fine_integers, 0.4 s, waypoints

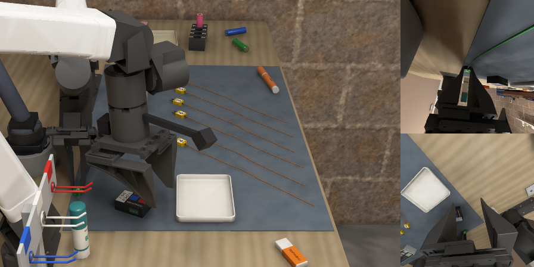R 260 -226 104, 6 -7 -100, -43 -90 4, 56. L 106 -84 15, 2 -64 -77, 100 4 -1, 15. Camera 285 -967 656, 4 85 -52, 100 -3 3
25969,-22556,10374,30062,-6847,1203,5600,10572,-8444,1550,17810,18532,-6501,1467

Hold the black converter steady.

25969,-22556,10374,30080,-6754,1200,5600,10823,-8246,1838,17937,18679,-6341,467
